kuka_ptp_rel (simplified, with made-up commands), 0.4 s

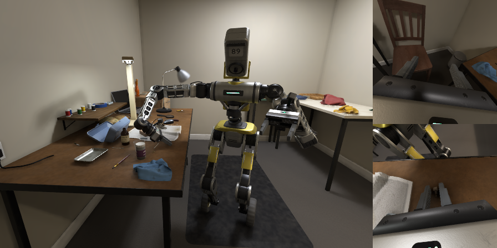R joints 88 66 -119 82 -40 85 -126, 336 -317 15, -45 62 -64, 81 59 0, 21. L joints 25 36 -8 126 -146 72 17, 530 228 214, 89 -24 -39, -26 -97 0, 80. Torso joints 294. Base. Camera 1211 184 424, -88 -39 -28, -41 91 0

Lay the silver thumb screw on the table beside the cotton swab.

R: PTP_REL {A1 1.29, A2 0.91, A3 0.64, A4 0.57, A5 0.03, A6 1.12, A7 1.45}
R: GRIP(21.9)
L: PTP_REL {A1 -0.05, A2 0.04, A3 0.07, A4 0.13, A5 0.03, A6 0.04, A7 0.03}
